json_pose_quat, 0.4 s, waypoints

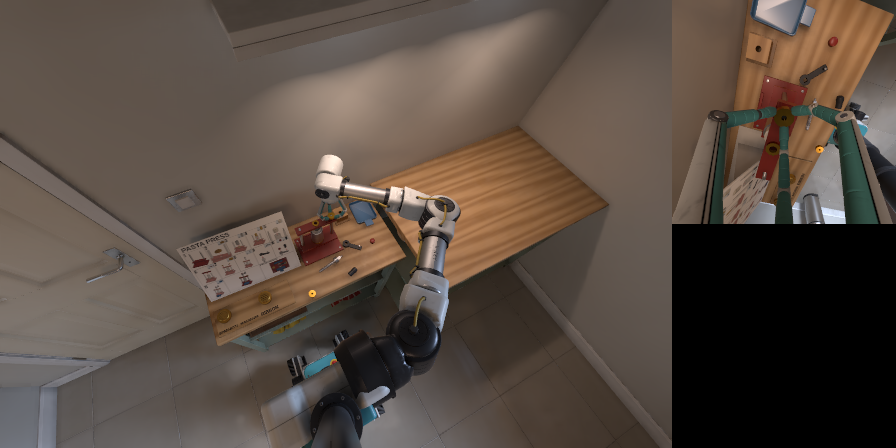R 579 -276 233, 0 1 -100, -97 25 0, 25, tips 0 -19 199, 17 9 199, -16 9 199. Camera 39 -38 1212, 44 -21 -87, -44 -90 0
{"arm": {"position": [0.579, -0.276, 0.233], "rotation": [0.003, -0.614, 0.790, 0.002], "gripper": 0.025, "thumb": [0.000, -0.019, 0.199], "index": [0.017, 0.009, 0.199], "middle": [-0.016, 0.009, 0.199]}}

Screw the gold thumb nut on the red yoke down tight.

{"arm": {"position": [0.578, -0.277, 0.234], "rotation": [0.003, -0.128, 0.992, 0.001], "gripper": 0.010, "thumb": [0.000, -0.001, 0.192], "index": [-0.006, -0.004, 0.190], "middle": [0.007, -0.003, 0.189]}}
